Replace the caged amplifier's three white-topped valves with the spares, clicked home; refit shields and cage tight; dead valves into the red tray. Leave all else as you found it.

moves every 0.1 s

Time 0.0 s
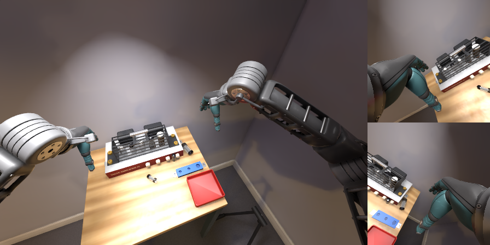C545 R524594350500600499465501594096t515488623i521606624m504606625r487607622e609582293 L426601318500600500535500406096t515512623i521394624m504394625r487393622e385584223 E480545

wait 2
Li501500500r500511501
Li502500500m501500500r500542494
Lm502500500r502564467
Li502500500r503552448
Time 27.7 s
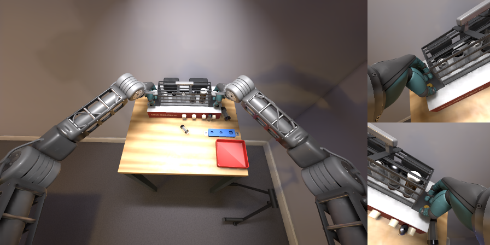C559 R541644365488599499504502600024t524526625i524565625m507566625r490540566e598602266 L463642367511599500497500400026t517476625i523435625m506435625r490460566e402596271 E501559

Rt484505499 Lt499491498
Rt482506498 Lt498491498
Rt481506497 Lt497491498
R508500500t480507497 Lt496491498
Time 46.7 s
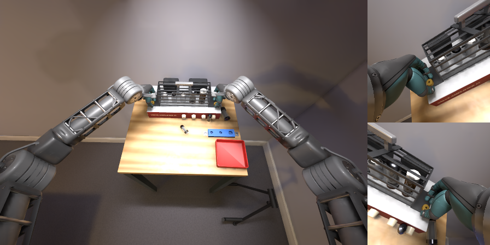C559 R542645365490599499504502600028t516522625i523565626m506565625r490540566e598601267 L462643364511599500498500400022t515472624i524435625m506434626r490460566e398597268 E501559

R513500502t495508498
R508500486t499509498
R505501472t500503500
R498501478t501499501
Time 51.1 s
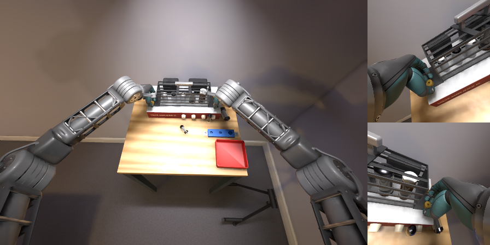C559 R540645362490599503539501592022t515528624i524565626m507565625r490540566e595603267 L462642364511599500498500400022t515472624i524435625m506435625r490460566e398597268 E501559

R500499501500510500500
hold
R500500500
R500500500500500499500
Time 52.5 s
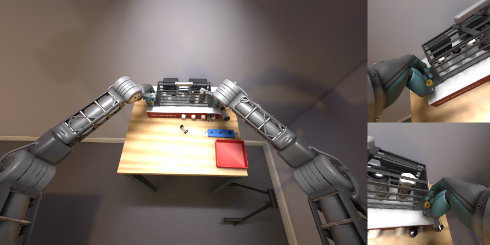C559 R541645362491600503544501590022t515528624i524565626m507565625r490540566e593603268 L462642364511599500498500400022t515472624i524435625m506435625r490460566e398597268 E501559

hold
Ri500494500m500495500
Rt500501500i500499500m499500500
Rt502515495i498492497m499494497r500500498
Rt503528488i497486494m499488494r500500497
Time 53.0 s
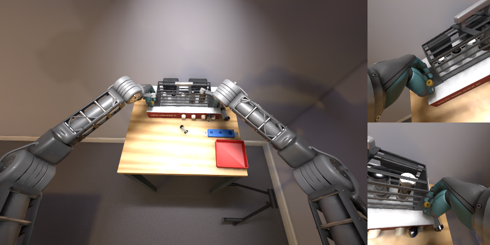C559 R541645362491600503544501590013t515532624i524560626m506560625r490540566e593603268 L462642364511599500498500400022t515472624i524435625m506435625r490460566e398597268 E501559

R500500500500499500500t504532485i497484493m500486493
R499500500500495500500m500488494r500500497
R499500500500491500500t503531486i497482493m499487494r500500497
R498499500500488500500t503533484i496481492m499485493
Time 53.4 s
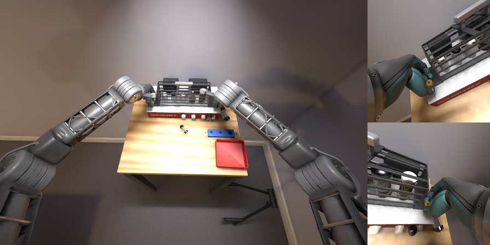C559 R540645362491600502538501592010t516535623i524560625m506559624r490540562e595603267 L462642364511599500498500400022t515472624i524435625m506435625r490460566e398597268 E501559

R498499500500488500500t502531485m499486493r500500497
R499500500500488501500t502529487i497482493m500488494
R499500499500487501500t500526489i499484494m500490495r500501497
R499500499500487500500t500525489i499483493
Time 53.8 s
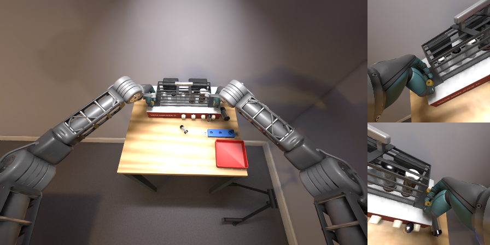C559 R540645362490599501521501598009t518535624i523561626m504557624r490540558e598603266 L462642364511599500498500400022t515472624i524435625m506435625r490460566e398597268 E501559

R498500499500488500500t498523491i498483494m501492496r500501498
R498499499500488500500t496522491i498484493r500501499e507495499
R497499499500487500500t495521492i498484494m501493497r500501499
R497499499500487500500t495520492m501494497r500501499
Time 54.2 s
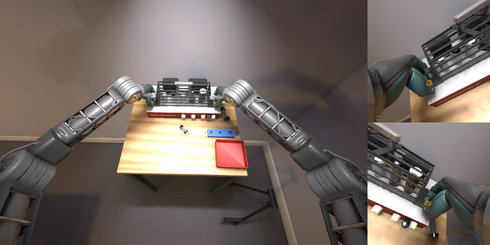C559 R541645361490600499504501600010t518535624i523562626m505557624r490542557e601602265 L462642364511599500498500400022t515472624i524435625m506435625r490460566e398597268 E501559

R497499500500487501500r500501499
R496499499500487501500
R495499499500488501500
R495499499500488500500
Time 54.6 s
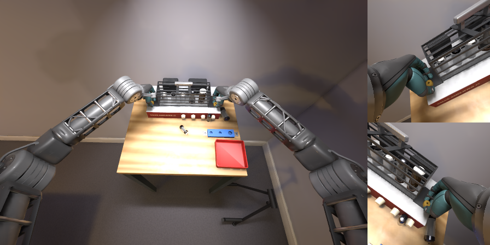C559 R541645362490599498487501599009t515536623i523563626m505556624r490543556e602601264 L462642364511599500498500400022t515472624i524435625m506435625r490460566e398597268 E501559

R495499498500487500500
R495499498499486501500i498481493
R494499498499487501500
R495499498500487501500
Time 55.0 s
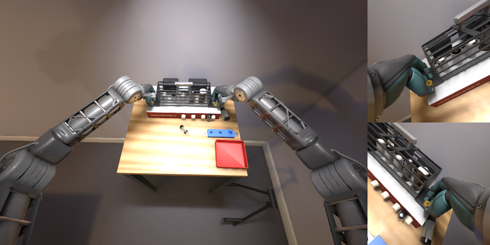C559 R541645362490599496472501596009t514536623i525562626m505558624r490543556e602600264 L462642364511599500498500400022t515472624i524435625m506435625r490460566e398597268 E501559

R496500498500488500500t505517494i496485494m500491496
Rt510516495m500489495
hold
Rt512517494
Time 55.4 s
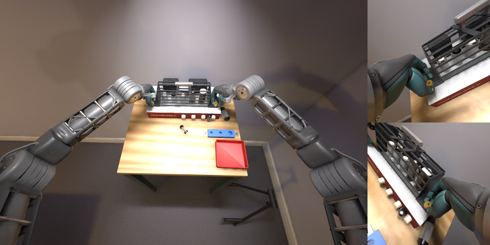C559 R540645362491599495460501592007t507537622i524559625m505559624r490543556e602600265 L462642364511599500498500400022t515472624i524435625m506435625r490460566e398597268 E501559

hold
hold
Rt511519493i497485494m500492496
Rt507514495i498489496m500494497
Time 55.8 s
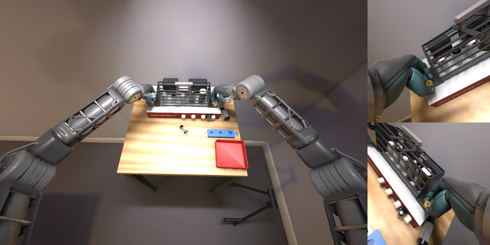C559 R540645362491599495460501592008t510536623i524560625m505558624r490543556e602600265 L462642364511599500498500400022t515472624i524435625m506435625r490460566e398597268 E501559

Rt502504499i500497499m500498499
R497501497t499499500i500501500m500502500
Rt499496500i500503500m500503500
Rt500495500i499504500m500504500
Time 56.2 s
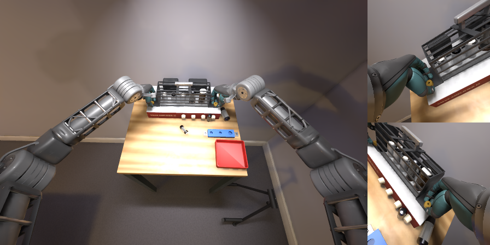C559 R540644361491599495460501592011t509535623i524561626m505560624r490543556e602600265 L462642364511599500498500400022t515472624i524435625m506435625r490460566e398597268 E501559

hold
hold
hold
R501500500500502500500m500499499
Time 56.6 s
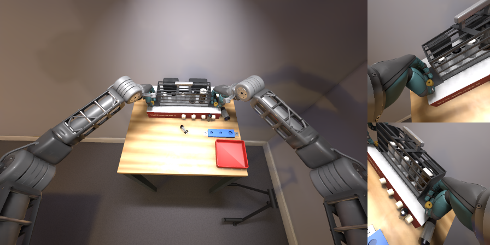C559 R540645361491599495460501592019t509531623i523565626m505564625r490543556e602600265 L462642364511599500498500400022t515472624i524435625m506435625r490460566e398597268 E501559

R501501501500511500500
R502501502500520500500m500498499
R502500502500525500500
R501499499500525500500t502499501m501500501r500499504e498500501
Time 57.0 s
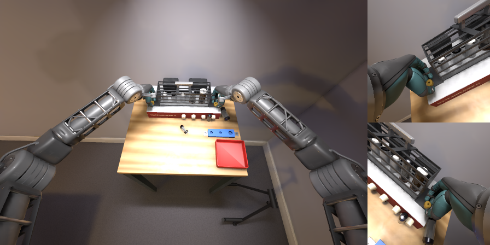C559 R540645362490599497478501598019t509530623i523565626m505563624r490543556e602601264 L462642364511599500498500400022t515472624i524435625m506435625r490460566e398597268 E501559

R500499492500520500500t504499501m501502501r500497506
R499499488500513500500t504499501m501502501r500497506
R493500490r500499505
R488500497
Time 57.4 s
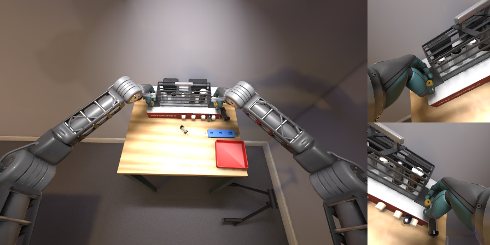C559 R540644359490599500504500600026t513529624i524569627m506570626r490540562e602602264 L462642364511599500498500400022t515472624i524435625m506435625r490460566e398597268 E501559

R490501512i500495498m500494498
R497501522i500498499m500491498
R505500517m500494499
R509500505t501500500i500501500m500499500r500500501
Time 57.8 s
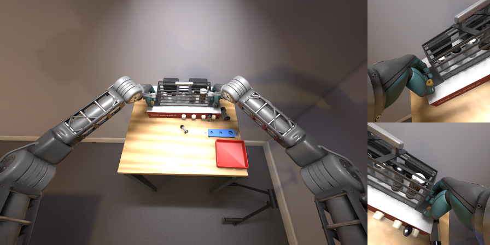C559 R538644365489599499504501600023t515526625i524565625m506563625r490540564e597601267 L462642364511599500498500400022t515472624i524435625m506435625r490460566e398597268 E501559

R514502501m500501500
R515501502t498505499
R514501505t497507499
R511501502t498510498
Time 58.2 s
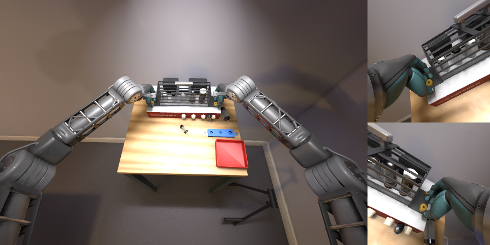C559 R543645366490599499504501600025t513525625i524565625m506564625r490540565e599601266 L462642364511599500498500400022t515472624i524435625m506435625r490460566e398597268 E501559

R508502485t500507499
R505502471t501502500m500501501
R498501478t501498501r500500501e513500491
R490499493
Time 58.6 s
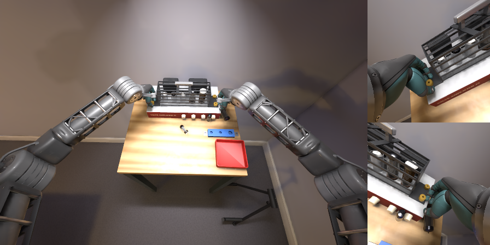C559 R546645358490599500504501600020t514531624i524566625m506565625r490540565e605602262 L462643364511599500498500400022t515472624i524435625m506435625r490460566e398597269 E501559

R483498501t501498500i500499500
R480498500i501497500
R480499498i500492499
R485500501i499489498m500499499
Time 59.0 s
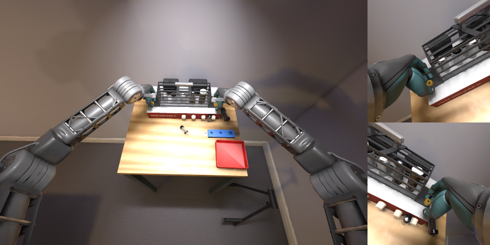C559 R540644359490599500504501600026t515529624i525570626m506570627r490540566e602602264 L462642364511599500498500400022t515472624i524435625m506435625r490460566e398597268 E501559

R490501513i499491498m501494498
R497501522i500496499m501491497
R504500517i500501500
R509500506i500503501m500499500
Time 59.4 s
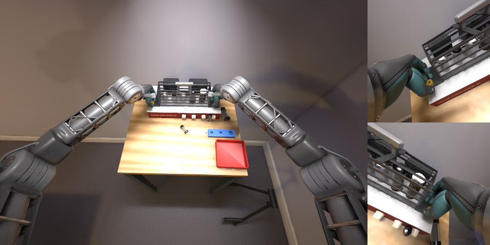C559 R538645365490599499503501600020t515528624i524562624m507564625r490540566e597601267 L462643364511599500498500400022t515472624i524435625m506435625r490460566e398597268 E501559

R514502500i500503501m499501501
R515502502
R514501505t495506499i500501500m500501500
R512500502t496509499
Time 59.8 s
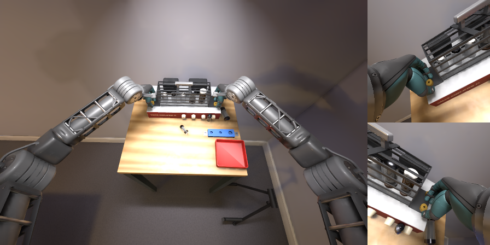C559 R543645365490599499504501600026t514524625i524565625m506565625r490540566e599601266 L462643364511599500498500400022t515472624i524435625m506435625r490460566e398597268 E501559

R508501486t499508499
R505502472t501502500
R498501478t502499500
R490499493t502498500e500499501
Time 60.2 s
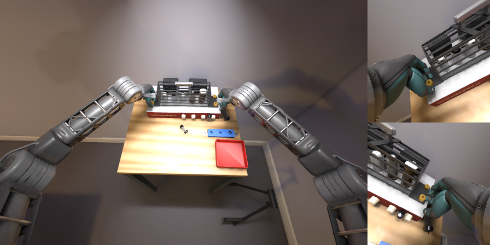C559 R546646359490599500504501600020t514531624i524566625m506565625r490540566e605602261 L462643364511599500498500400022t515472624i524435625m506435625r490460566e398597268 E501559

R483498501t501498500e493497507
R480498500
R481499497i500492498
R485500501i499489498
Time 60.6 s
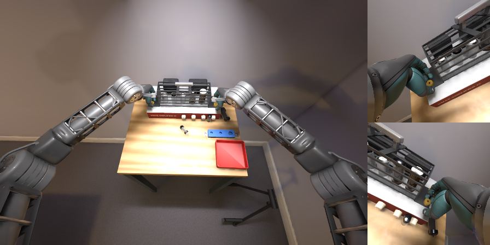C559 R541644359490600500504501600027t515528624i525572626m506569626r490540566e603602264 L462642364511599500498500400022t515472624i524435625m506435625r490460566e398597268 E501559

R489501513i499489498
R495502522i499495499m500492498
R505501517i500501500
R510500506i500504501m500499500
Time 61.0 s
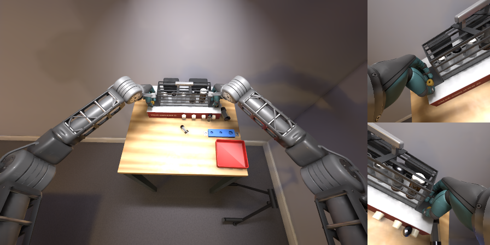C559 R538645365489599499503501600022t516526625i523562624m506564625r490540566e597601267 L462642364511599500498500400022t515472624i524435625m506435625r490460566e398597268 E501559

R513501500m500501501
R513501501t497504500
R510501503t496507499m500501500
Rt497509499
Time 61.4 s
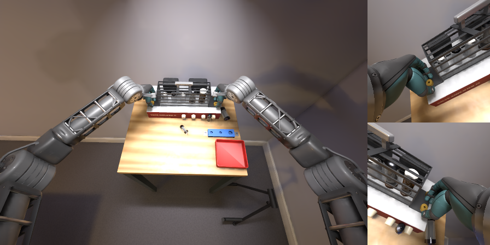C559 R543645365490599499504501600027t514523625i524565625m506565626r490540566e599601266 L462642364511599500498500400022t515472624i524435625m506435625r490460566e398597268 E501559

Rt499509498
R498500500t502507499
Rt503505499
Rt504504499
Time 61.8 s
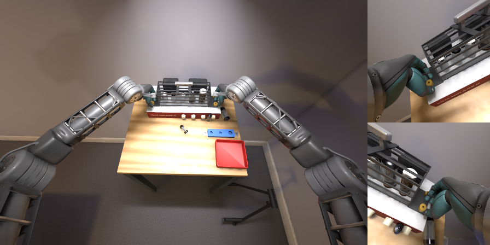C559 R543645365490599499503501600020t511530624i524565625m506565625r490540566e599601266 L462642364511599500498500400022t515472624i524435625m506435625r490460566e398597268 E501559

Rt505503499
Rt506502500
R499500501t506501500
R503500502t507501500
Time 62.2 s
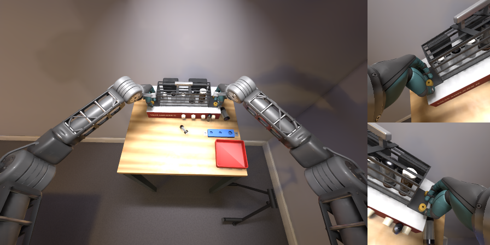C559 R543645365490599499503501600020t512530624i524565625m506565625r490540566e599601266 L462642364511599500498500400022t515472624i524435625m506435625r490460566e398597268 E501559

R505501495t507501500
R506501479
R503501473t504500500
R496500483t499498500
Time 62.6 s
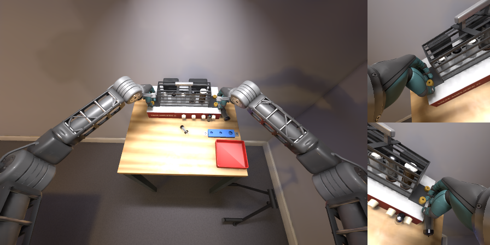C559 R545645359490599500504501600020t519531624i524567626m506565625r490540566e605602262 L462642364511599500498500400022t515472624i524435625m506435625r490460566e398597268 E501559

R487499496t497498500
R481499500t496498500i500496499
R478499499i501495499e491498507
R475499498i501494499
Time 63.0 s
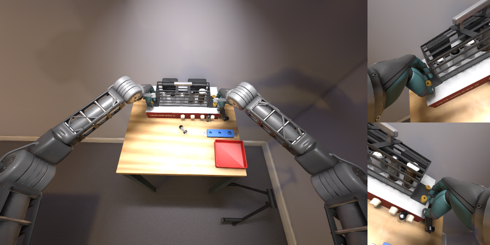C559 R543645358491600500506501600024t516529624i521569626m506565625r490540566e603602263 L462642364511599500498500400022t515472624i524435625m506435625r490460566e398597268 E501559

R474498505i502493499
R476499517
R490501521i502490498
R502500513i501498499
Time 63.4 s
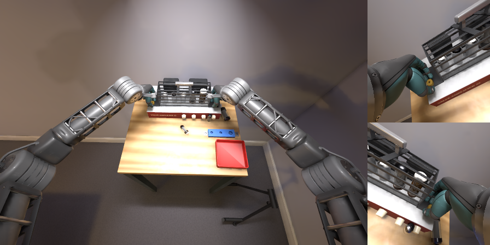C559 R537645364490599499504501600021t515528624i523563625m506565625r490540566e597601267 L462642364511599500498500400022t515472624i524435625m506435625r490460566e398597268 E501559

R512500504500500500500i501502500
R514501500
R515502502t495501500i500503501
R517502504t492501500
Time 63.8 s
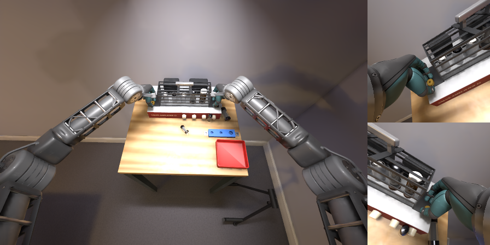C559 R540645365489599499503501600023t524527624i524564625m506565625r490540566e599601267 L462642364511599500498500400022t515472624i524435625m506435625r490460566e398597268 E501559

R518502497t489502500
R518503481t487503500
R515503474t482504499
R499500483t494503499
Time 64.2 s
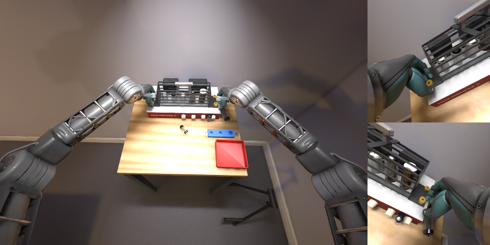C559 R546645359490599499504501600022t513528625i524566626m506565625r490540566e604602262 L462642364511599500498500400022t515472624i524435625m506435625r490460566e398597268 E501559

R486499496t501500500e498498503
R481498501t504499500
R478498499i501498499
R474498498
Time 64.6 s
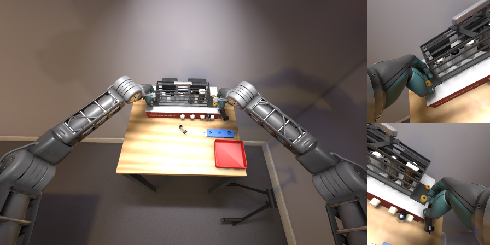C559 R544645359491600499506501600023t514528624i521568626m506565625r490540566e603602263 L462642364511599500498500400022t515472624i524435625m506435625r490460566e398597268 E501559

R473498505i502496499
R477499518i503492499
R490501521i501491499
R501500513i500498500
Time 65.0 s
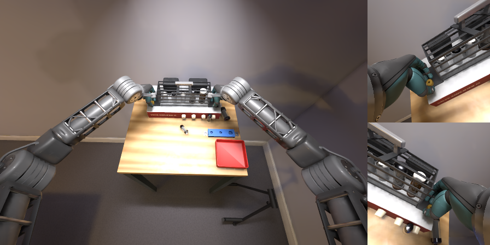C559 R538645364490599499504502600021t515528624i524563625m506565625r490540566e597601267 L462642364511599500498500400022t515472624i524435625m506435625r490460566e398597268 E501559

R511500503i500501500
R515501500i500503500
R516502502
R516502504t492501500
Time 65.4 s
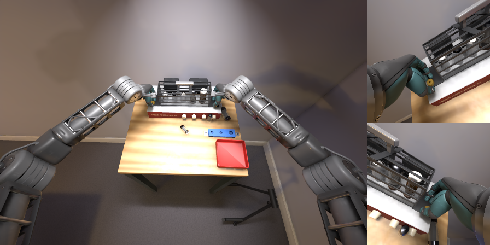C559 R540644365489599499504501600023t523527624i524565625m506565625r490540566e599601267 L462642364511599500498500400022t515472624i524435625m506435625r490460566e398597268 E501559

R518502497t489502500
R518502481t488504500
R515502474t483504499
R498500483t494503499
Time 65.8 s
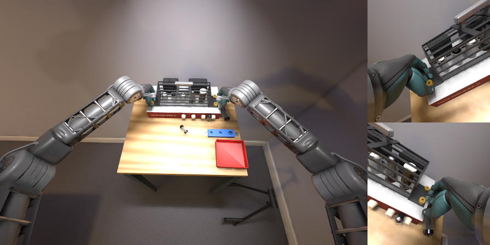C559 R546645359490599499504501600022t514528625i524566625m506565625r490540566e605602262 L462642364511599500498500400022t515472624i524435625m506435625r490460566e398597268 E501559

R486500496t500500499
R481499500t503499500i500498500e492498506
R478498499i501498500e491497507
R474498499
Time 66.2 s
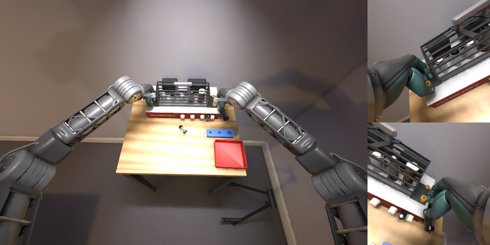C559 R544645359491600499506501600024t514528624i522569626m506565625r490540566e603602263 L462642364511599500498500400022t515472624i524435625m506435625r490460566e398597268 E501559

R473499505i502495500
R477500517i503492499
R491501520i501492499
R500500513i500499500m501501501
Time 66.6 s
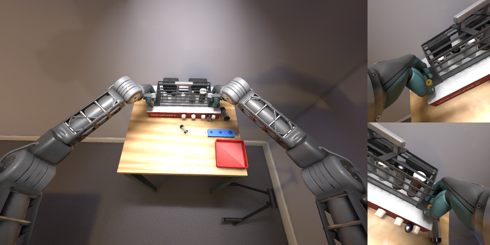C559 R538645364490599499504502600021t515528624i524563625m506565625r490540566e597601267 L462643364511599500498500400022t515472624i524435625m506435625r490460566e398597268 E501559

R511500503i499501500
R515501500i499503500
R514502502
Rt492502500i500501500
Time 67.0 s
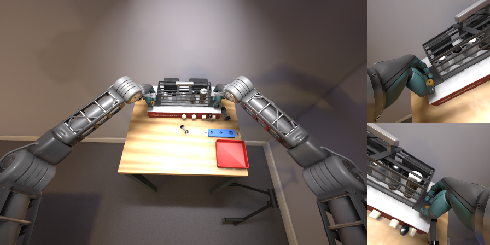C559 R540645365489599499504501600024t523526625i523565625m506565626r490540566e599601267 L462642364511599500498500400022t515472624i524435625m506435625r490460566e398597268 E501559

Rt489503500
Rt488504499
Rt486505499
R510501502t484506498
R514502503t483506498
R518502497t481507497
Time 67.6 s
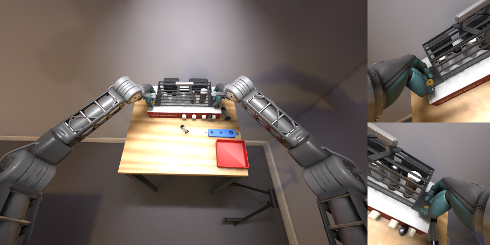C559 R541645365488599499503501600025t524525625i524565625m506565626r490540566e599601267 L462642364511599500498500400022t515472624i524435625m506435625r490460566e399597268 E501559

R520503481t480508497
R515501475t482510496
R496500484t502501500
R486499496t510497502
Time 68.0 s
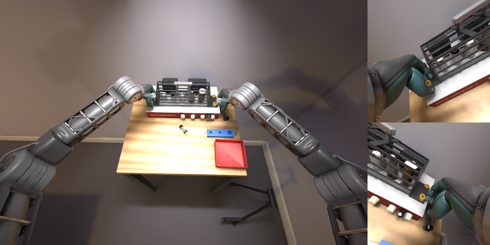C559 R545645358490600499504501600019t504533622i523567626m506565626r490540566e605602262 L462643364511599500497500400022t515472624i524435625m506435625r490460566e398597268 E501559

R482499501t511496502
R478499499e491498507
R474498499
R474498505i503496499
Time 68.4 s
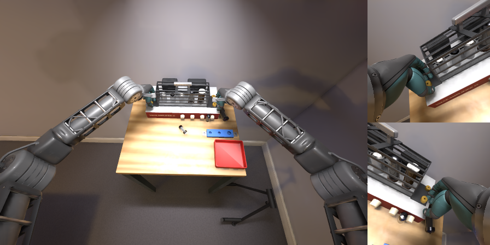C559 R542645359491600499506501600025t514529624i521572626m506565626r490540566e602602263 L462643364511599500498500400022t515472624i524435625m506435625r490460566e398597268 E501559

R478499517i504492499
R491501520i501493499
R500500513i500499500
R511501504i499501500
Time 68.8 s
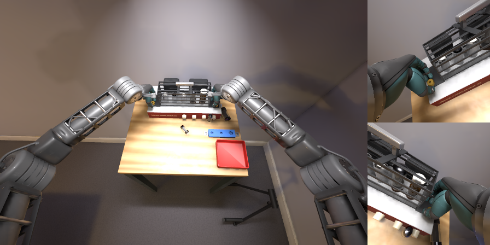C559 R538645365490599499504502600022t516527624i525563625m506565625r490540566e597601267 L462642364511599500498500400022t515472624i524435625m506435625r490460566e398597268 E501559

R515501500
R516502502
R516502504t492502500
R517502497t489503500
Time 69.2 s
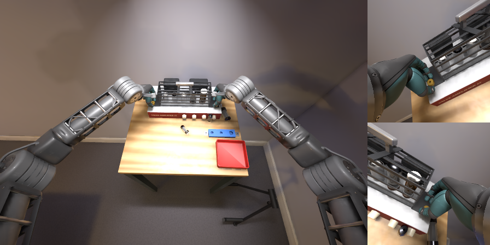C559 R541645365488599499503501600025t526525625i524565625m506565625r490540566e599601266 L462642364511599500498500400022t515472624i524435625m506435625r490460566e399597268 E501559

R518502481t488504499
R515502474t486505499
R498500483t495503499
R486499496t500501500
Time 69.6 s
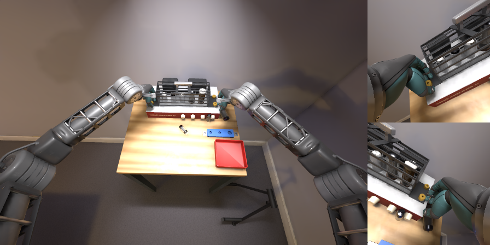C559 R545645358490600499504501600022t513529624i524567626m506565626r490540566e605602262 L462643364511599500498500400022t515472624i524435625m506435625r490460566e398597268 E501559

R481499501t502499500
R478499500e491497508
R474498499e490498508
R473498504e487499509
